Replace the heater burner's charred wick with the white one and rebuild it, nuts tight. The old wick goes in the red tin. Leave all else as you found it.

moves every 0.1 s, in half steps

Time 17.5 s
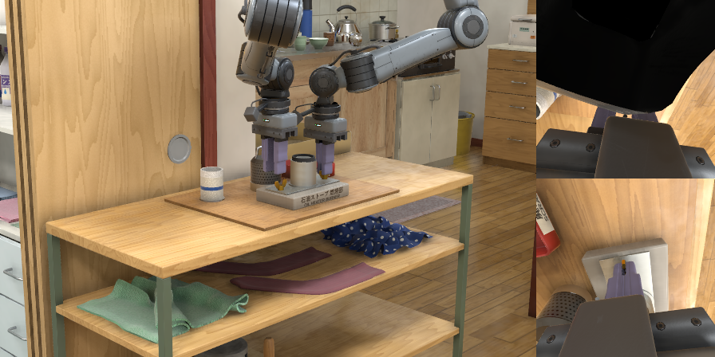C514 R533625761500600500570500429003e614541781 L503617732500600500570500429024e501527652

R498500501501492502500
R498500501501456502500
R498500501500416500500 L502502503
R498500501500400500500 L513512513
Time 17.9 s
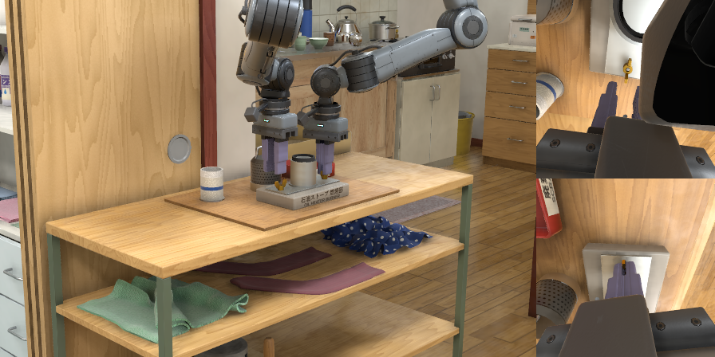C514 R533625761500600500589500455003e614541785 L504617732501600500570500429024e502527652

R498500501500396500500 L522522524501498502500
R498500501500396500500 L519534519
R498500501500394500500 L506538506
R498500501500394500500 L497526499
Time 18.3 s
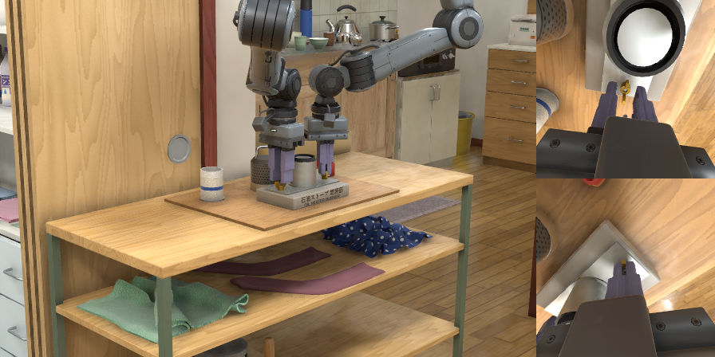C514 R533624761500600500595500531003e613541792 L507624735500600500571500429024e498529656

R498500501500402500500 L498508501500500500500
R499500503500440500500e488500526 L500500500
R499500503500480500500
R499500503500496500500
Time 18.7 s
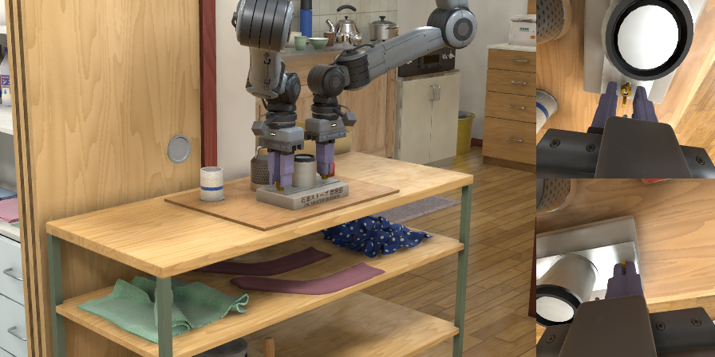C514 R533624761500600500571500570003e611541797 L507625735500600500571500429024e498529657

L500500500500500500476
hold
hold
hold
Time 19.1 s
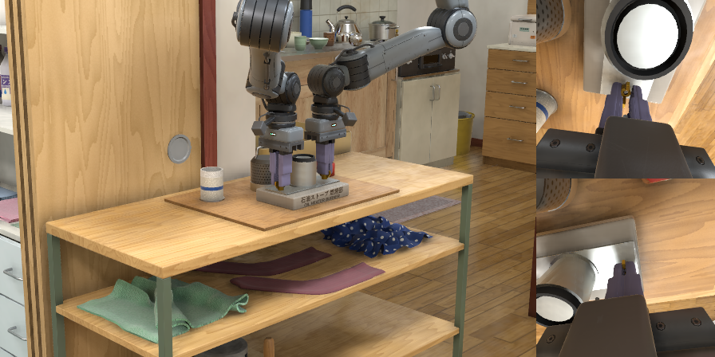C514 R533624761500600500571500571003e611541798 L507625735500600500571500429006e498529657

hold
hold
L499500503500492500500
L501500502500456500500
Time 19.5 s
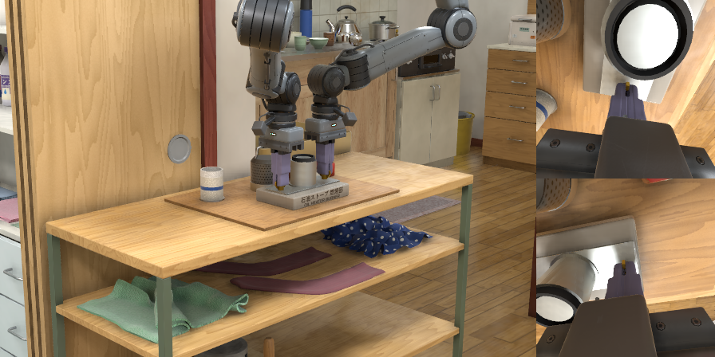C514 R533624761500600500571500571003e611541798 L507625735500600500572500431003e498529657

L501500502500418500500
L499500503500400500500
L499500503500396500500
L499500503500396500500
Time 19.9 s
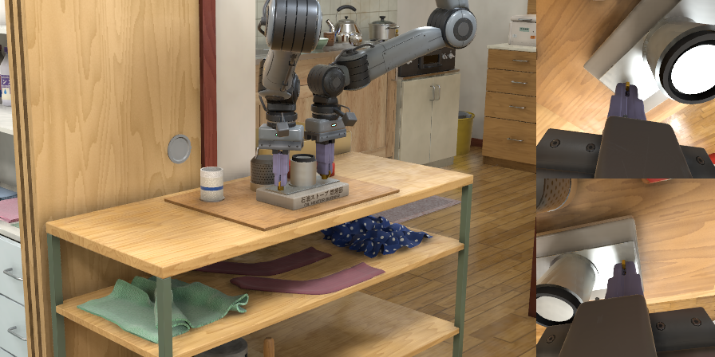C514 R533624761500600500571500571003e611541798 L507625735500600500600500493003e512530655

L499500503500398500500
L499500503502398499500
R499500503500500500537 L499500503502402499537
L501500502500438500500
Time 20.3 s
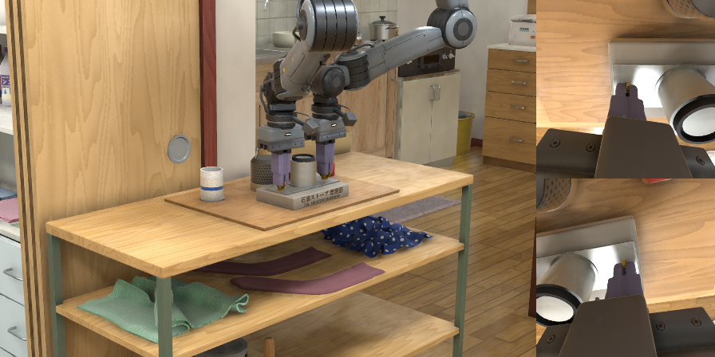C514 R533624761500600500571500571003e611541798 L507625735500600500577500563003e528530657

hold
hold
hold
hold
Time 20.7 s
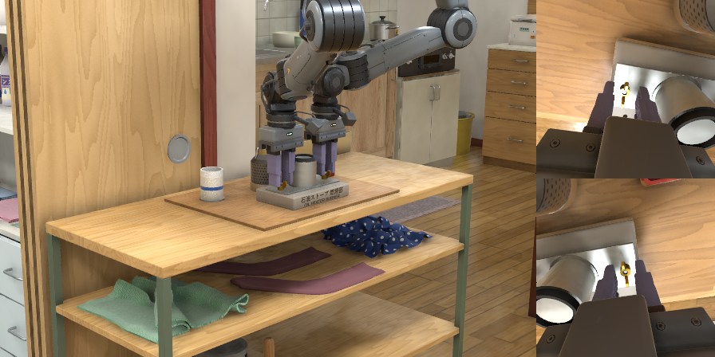C514 R533624762500600500571500570033e611541798 L507625735500600500571500570037e529530657

hold
hold
R503500498 L497500502
R522502489 L477500509
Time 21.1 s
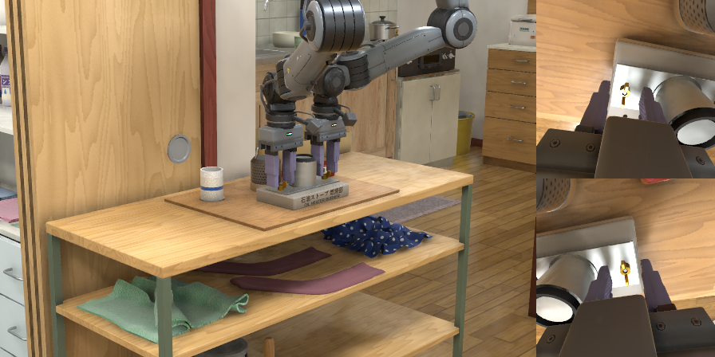C514 R534624761500600500571500570040e611541798 L506625736500600500572500570040e530530657

R542502484 L458500516
R547502493 L454500509
R542500508 L459498494
R528500523 L471498475
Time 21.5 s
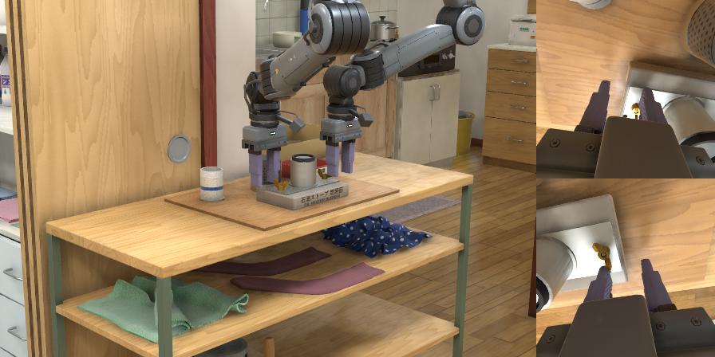C514 R543625761500600500571500571041e617540801 L497625736500600500572500570041e532532662

R514500536 L486500464500498500500
R496500544 L505500455
R479500547 L521500453
R464500538 L536500460
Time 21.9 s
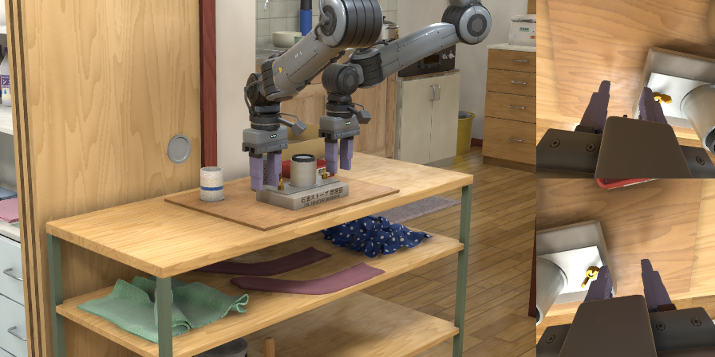C514 R541625770500600500571500571040e621539801 L499625727500600500571500571040e536528657

R455500527 L544500472
R454500509 L545500489
R458498492 L542500508
R471498475 L527500526
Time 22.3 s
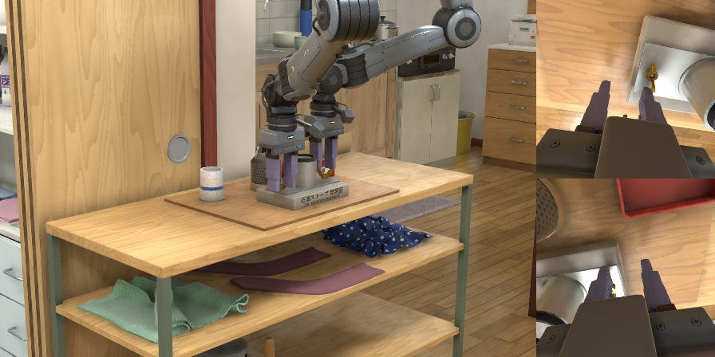C514 R532625771500600500571500571040e614541798 L508625726500600500571500570040e535525651

R486498464 L512500539
R508500455 L493500546
R523500453 L478500548
R537500461 L464498540
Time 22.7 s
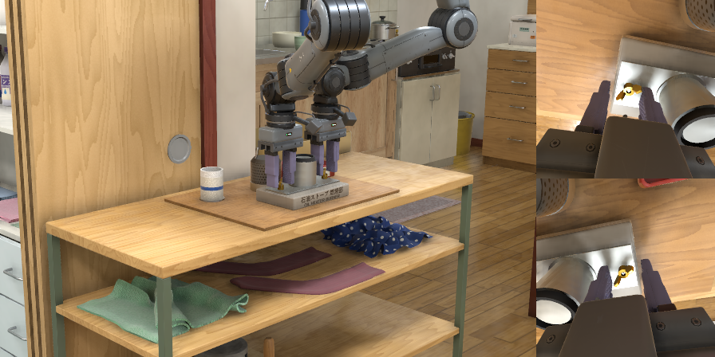C514 R534624761500600500571500570040e612541798 L506625735500600500571500570040e532530657

R546500475 L454498528
R545500494 L457500507
R540500509 L462500490
R527502526 L475500473
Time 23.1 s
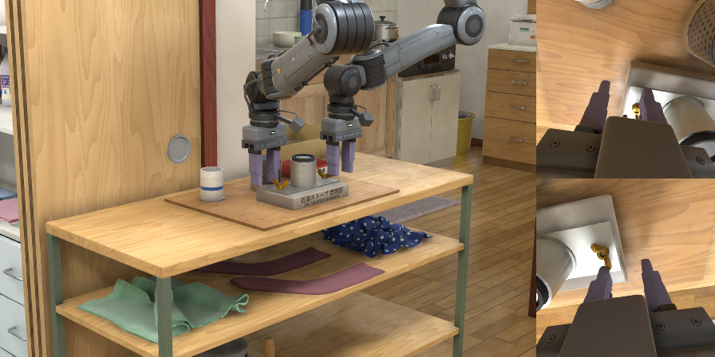C514 R543624761500600500571500571041e618540801 L497624736500600500571500570041e533532662

R514502538 L488500461
R493500546 L505500455
R474498546 L523500453
R461498535 L537500461
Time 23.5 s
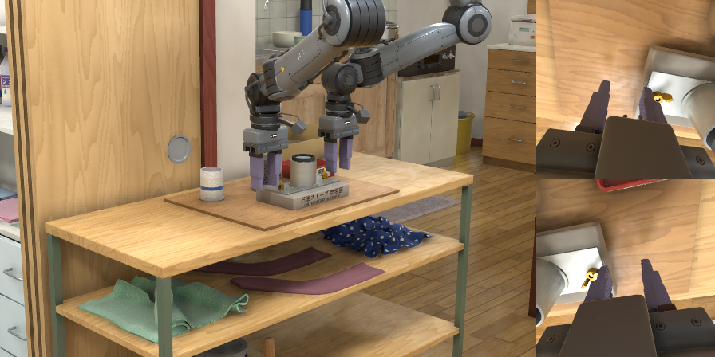C514 R541624771500600500571500571040e621539800 L500624727500600500571500571040e538528657

R453500523 L546500475
R455500506 L543500493
R459498490 L538500512
R475498473 L526500528
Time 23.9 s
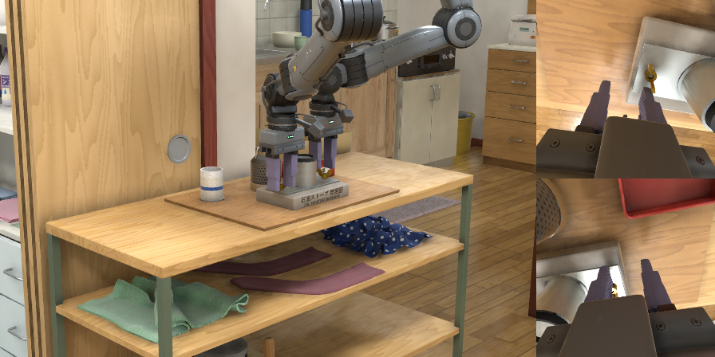C514 R532624771500600500571500571040e614541797 L508624726500600500571500571040e536525652

R491500461 L512500539
R513502455 L491498547
R529500452e502498511 L475498548
R540500462 L462500537
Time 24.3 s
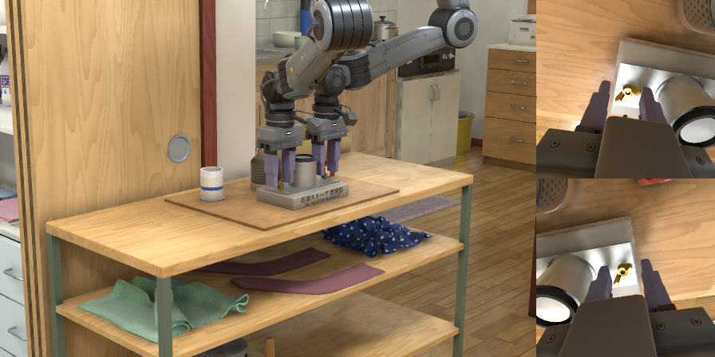C514 R535624761500600500571500571040e612541798 L505624736500600500571500570040e533530658

R545500478 L453500523
R545500494 L457500502
R539500511 L462500488
R523500531 L475500471
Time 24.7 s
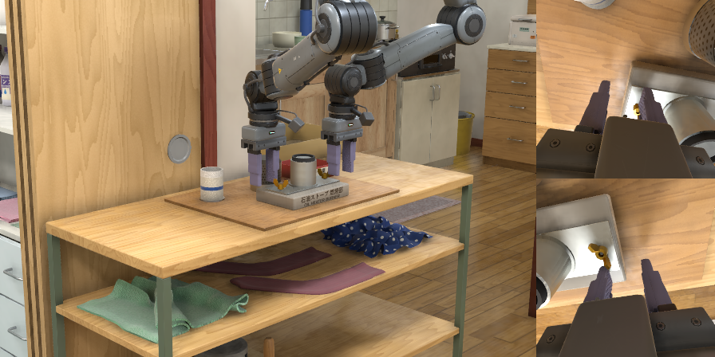C514 R543624761500600500571500571040e618540802 L497624736500600500571500570041e535532663

R509500542 L492498460
R490500546 L512500453
R473500544 L528500453
R460500534 L538500463
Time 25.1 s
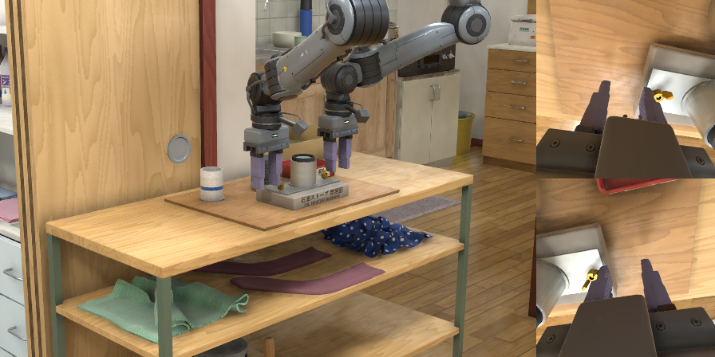C514 R540624771500600500571500570040e620539801 L500624726500600500571500571040e539528657

R454500521 L545500478
R454500502 L543500498
R461498486 L537500515
R477498469 L523500531
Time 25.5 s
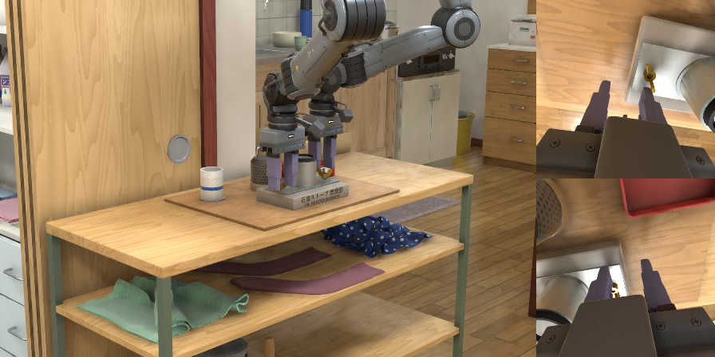C514 R531624770500600500571500571040e613541798 L508624726500600500571500570040e537525653

R494498459 L509500542
R515500456 L487500548
R532500455 L474500546
R542500465 L461500535
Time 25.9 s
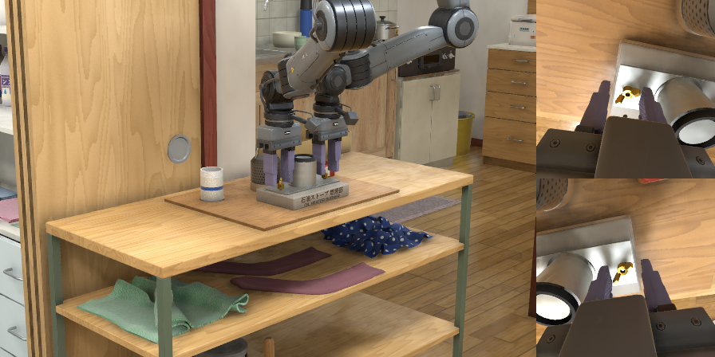C514 R535624761500600500571500571040e612541798 L505624736500600500571500570040e534530659

R540500481500502500490 L460500519500502500490
R510502497500516500500 L492500502500516500500
R476502507500530500500 L524500490500530500500
R466500509500536500500 L529500487500536500500
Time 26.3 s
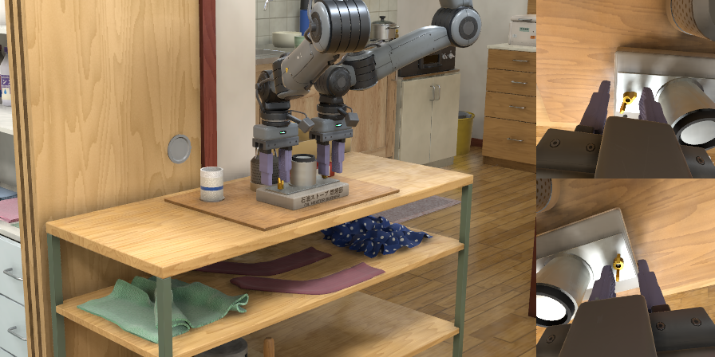C514 R535624761500600500581500559030e614541798 L505624736500600499581500559039e532531660

R475498508500534500500 L523500491500534500500
R490500506500520500500 L512500497502520499500
hold
L502500499500502500500
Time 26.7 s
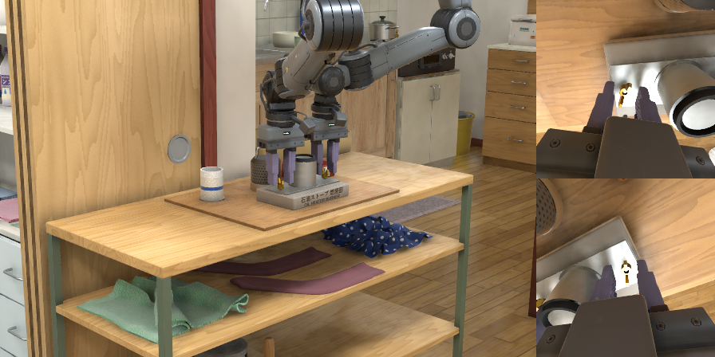C514 R533624761500600500588500548030e613541795 L507624735500600500588500548030e529530657

R501500502500500500470 L500500500500500500470
hold
R500500500
hold
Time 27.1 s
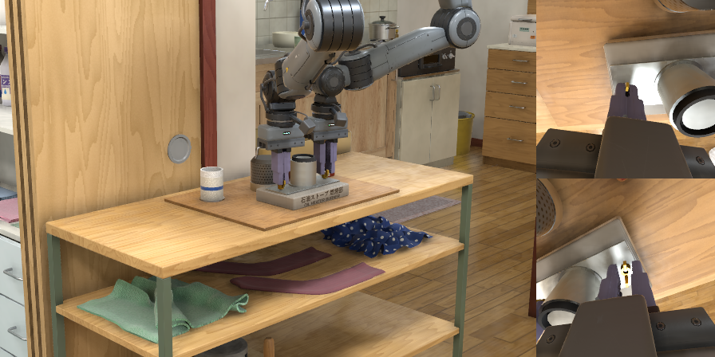C514 R533624762500600500588500548011e613541795 L507624735500600500588500548004e529530657

hold
hold
L500498500
R500496500 L500496500
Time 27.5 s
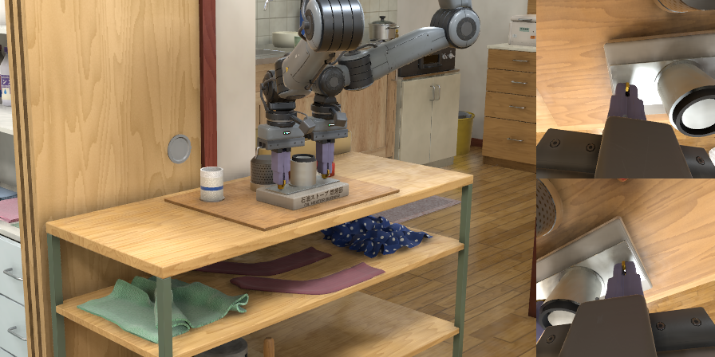C514 R533624762500600500588500548003e613541795 L507624735500600500588500548003e529530657

R500492500 L500494500
L500494500
hold
hold
hold
